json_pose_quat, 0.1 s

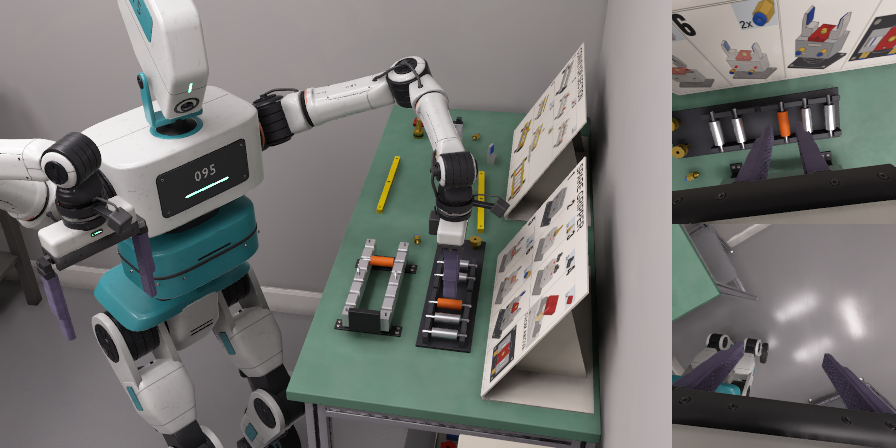R 381 -336 1145, 0 0 -100, 0 -100 0, 128. L 529 282 922, 0 0 -100, 57 -82 0, 35. Base. Camera 1357 -710 1956, -63 53 -57, 67 74 -5
{"right": {"position": [0.381, -0.336, 1.145], "rotation": [0.000, -1.000, 0.000, 0.000], "gripper": 0.128}, "left": {"position": [0.529, 0.282, 0.922], "rotation": [0.001, 0.954, 0.299, 0.000], "gripper": 0.035}, "base": [0.000, 0.000, 0.000]}

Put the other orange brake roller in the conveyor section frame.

{"left": {"position": [0.529, 0.282, 0.917], "rotation": [0.002, 0.954, 0.300, 0.001]}}
